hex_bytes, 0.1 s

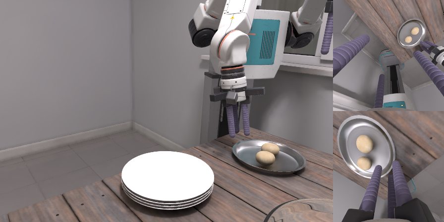R 214 270 680, 18 98 -10, -87 11 -49, 31. L 441 32 631, 0 100 0, -98 0 -21, 116. Camera 332, 1 30 95, 100 -3 0

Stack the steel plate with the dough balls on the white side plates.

7FA804846800800800BC1800800800800800800000
